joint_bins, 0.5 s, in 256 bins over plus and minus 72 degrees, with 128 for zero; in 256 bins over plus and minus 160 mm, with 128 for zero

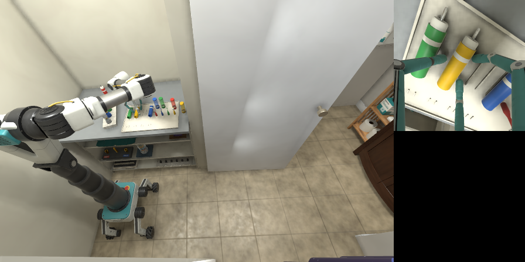R joints 75 48 -101 102 79 -74 146, 529 -241 27, -9 0 -100, 1 -100 0, 51, tips 0 -32 199, 28 16 199, -28 16 199. Torso joints 479. Base. Camera -407 -776 998, 59 7 -81, -2 -100 -9

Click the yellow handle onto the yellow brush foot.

128 128 128 128 128 128 128 0 128 154 120 98 111 117 158 111 117 128 128 128 128
